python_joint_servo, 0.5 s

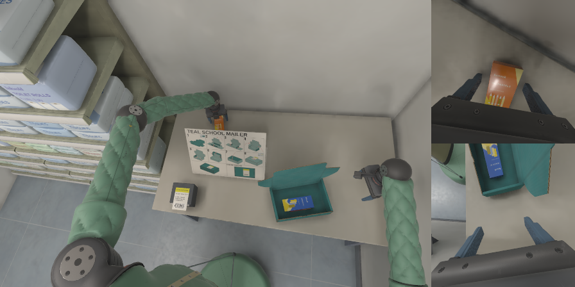R joints 29 37 -29 94 58 -103 -98, 757 -316 216, -11 19 -98, 80 61 3, 88. L joints 73 38 -121 54 107 -50 48, 868 479 16, -4 -3 -100, 57 -82 0, 88. Torso joints 939. Base. Camera 324 -118 1325, 27 36 -89, 50 -84 -19
right.servo_j([0.511, 0.639, -0.503, 1.649, 1.012, -1.804, -1.713])
right.gripper.move(0.088)
left.servo_j([1.268, 0.660, -2.109, 0.951, 1.867, -0.869, 0.843])
left.gripper.move(0.088)
torso.move(0.939)
base.move(0.000, 0.000, 0.000)

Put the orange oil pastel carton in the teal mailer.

left.servo_j([1.265, 0.660, -2.104, 0.948, 1.870, -0.873, 0.838])
left.gripper.move(0.021)
